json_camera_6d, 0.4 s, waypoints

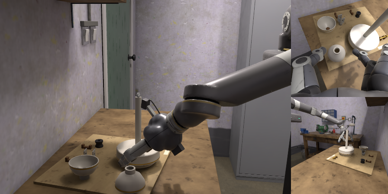R -22 163 858, -55 55 63, 63 -23 74, 82, tips 0 -54 176, 30 124 157, 0 52 178, -30 124 157. Camera 482, 1 -97 -24
{"arm": {"position": [-0.022, 0.163, 0.858], "rotation": [-0.550, -0.806, 0.220, 0.631, -0.228, 0.742], "gripper": 0.082, "thumb": [0.000, -0.054, 0.176], "index": [0.030, 0.124, 0.157], "middle": [0.000, 0.052, 0.178], "ring": [-0.030, 0.124, 0.157]}}

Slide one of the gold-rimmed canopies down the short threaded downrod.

{"arm": {"position": [-0.024, 0.174, 0.855], "rotation": [-0.524, -0.835, 0.168, 0.591, -0.214, 0.778], "gripper": 0.083, "thumb": [0.000, -0.054, 0.176], "index": [0.030, 0.124, 0.157], "middle": [0.000, 0.052, 0.178], "ring": [-0.030, 0.123, 0.158]}}
